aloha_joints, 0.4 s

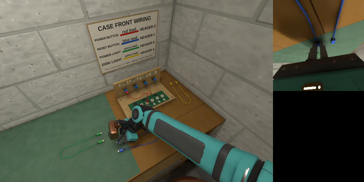R joints -28 -11 124 39 58 -85, 454 346 16, -5 58 -82, -100 -9 0, 11. Camera 161 283 658, 70 -10 -71, -19 -98 -5
[-0.495, -0.185, 2.158, 0.677, 1.010, -1.487, 0.10]

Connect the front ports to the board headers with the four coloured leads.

[-0.482, -0.213, 2.106, 0.640, 1.040, -1.374, 0.00]
